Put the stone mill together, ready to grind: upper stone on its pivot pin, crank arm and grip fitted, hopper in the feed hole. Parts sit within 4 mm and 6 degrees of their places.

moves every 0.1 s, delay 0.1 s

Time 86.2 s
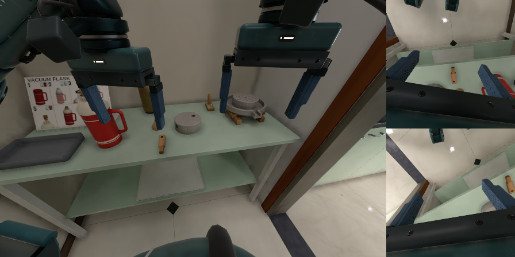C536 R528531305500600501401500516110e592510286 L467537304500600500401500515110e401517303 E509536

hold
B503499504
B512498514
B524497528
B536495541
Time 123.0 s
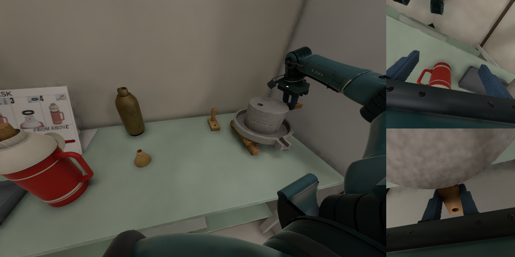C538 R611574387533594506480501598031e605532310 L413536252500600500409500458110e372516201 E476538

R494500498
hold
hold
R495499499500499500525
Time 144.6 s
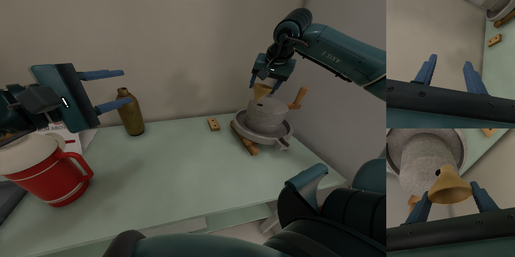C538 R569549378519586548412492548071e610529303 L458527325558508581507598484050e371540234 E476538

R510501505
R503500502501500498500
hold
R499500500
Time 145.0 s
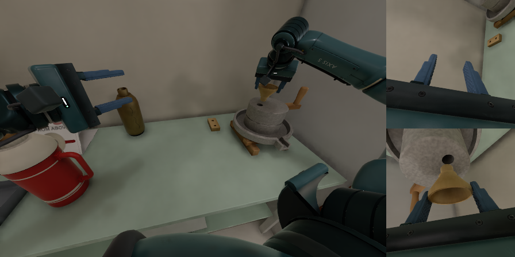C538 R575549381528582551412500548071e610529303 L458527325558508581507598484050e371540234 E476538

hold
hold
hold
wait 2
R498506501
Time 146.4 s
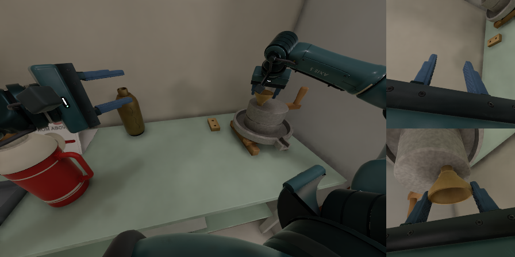C538 R574556382528582550412501548071e610530304 L458527325558508581507598484050e371540234 E476538

R500501500
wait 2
R500503499
R500507499
R500509500
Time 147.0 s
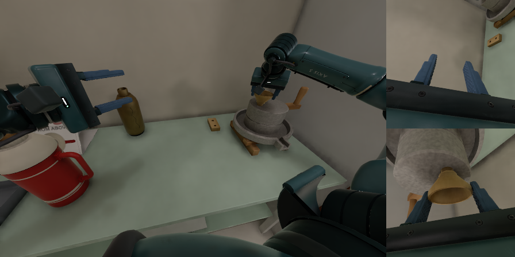C538 R574557382529582550412501548071e611531303 L458527325558508581507598484050e371540234 E476538

R500508500
hold
hold
hold
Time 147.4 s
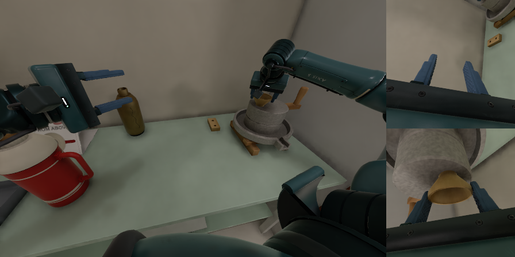C538 R574560382528582550412501548071e611532303 L458527325558508581507598484050e371540234 E476538

R500501500500500500526
hold
R500500500
R500497500
R500490500
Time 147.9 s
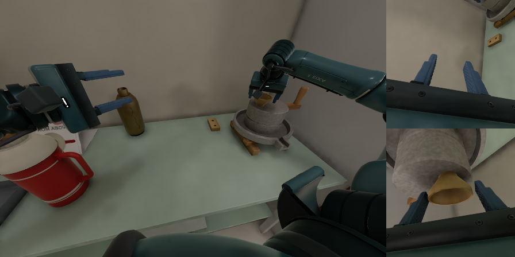C538 R574561382528582550412501548085e611532303 L458527325558508581507598484050e371540234 E476538

R499482498
R495471491
R491463484
R488460480
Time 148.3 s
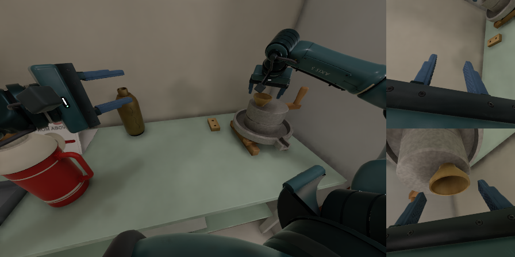C538 R573553380528582550412501548097e610530303 L458527325558508581507598484050e371540234 E476538

R489463480e495483501
R491472484
R494481489
R497491495
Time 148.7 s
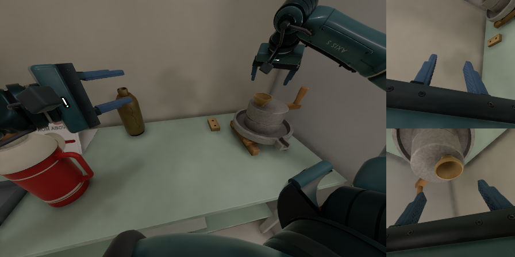C538 R568537372528582550412501548097e608524304 L458527325558508581507598484050e371540234 E476538

hold
hold
R500500500
hold
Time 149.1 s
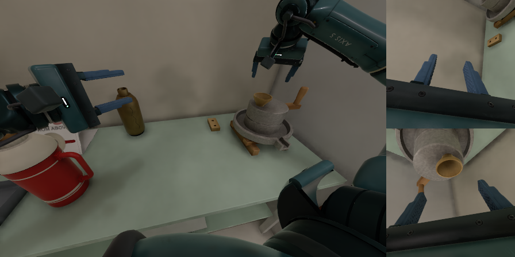C538 R567535371528582550412501548097e608523304 L458527325558508581507598484050e371540234 E476538

hold
hold
hold
hold
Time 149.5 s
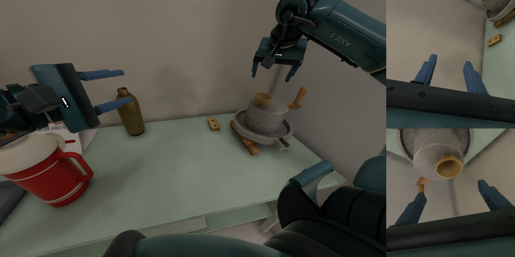C538 R567535371528582550412501548097e608523304 L458527325558508581507598484050e371540234 E476538

hold
hold
hold
hold
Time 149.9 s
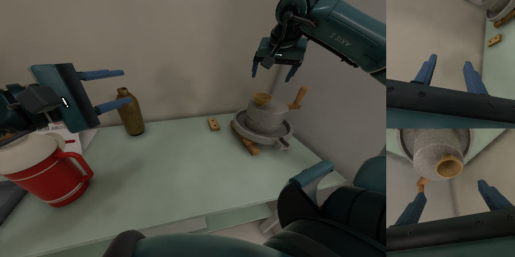C538 R567535371528582550412501548097e608523304 L458527325558508581507598484050e371540234 E476538

done
